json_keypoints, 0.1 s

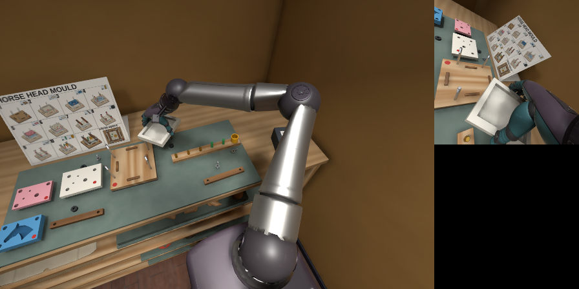R 603 173 165, 2 1 -100, 66 75 1, 96, tips 15 -12 123, 21 109 122, 4 108 125, -12 108 121, -28 101 104. Base. Camera 15 129 751, 59 -20 -78, -32 -95 0
{"arm": {"points": [601.2, 172.8, 284.6, 564.9, 129.8, 163.8, 641.2, 217.2, 165.4], "thumb": [14.6, -12.2, 122.6], "index": [21.1, 109.2, 122.1], "middle": [4.3, 108.4, 124.9], "ring": [-12.3, 108.4, 121.2], "little": [-27.5, 101.0, 104.1]}, "base": [0.0, 0.0, 0.000]}

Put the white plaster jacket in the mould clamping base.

{"arm": {"points": [582.4, 236.8, 295.8, 561.9, 188.2, 174.6, 606.2, 289.8, 177.0], "thumb": [10.4, 15.6, 124.6], "index": [20.8, 90.3, 126.9], "middle": [4.6, 94.1, 126.8], "ring": [-12.5, 100.8, 123.3], "little": [-27.8, 102.7, 103.9]}, "base": [-0.1, 0.2, 0.000]}
